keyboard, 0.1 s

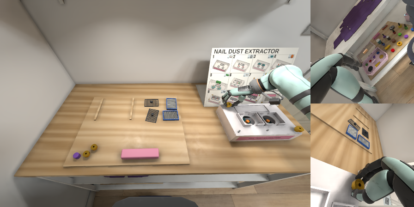R 359 428 371, 0 100 -1, -91 1 41, 17, tips 11 23 104, 20 53 105, 5 53 105. L -332 841 -105, 0 100 0, 0 0 -100, 81, tips 13 10 103, 18 -89 104, 3 -89 105. Base. Head 0 38. Camera 1310, 0 75 66, 100 0 0

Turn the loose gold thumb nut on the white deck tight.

R> e11 x15
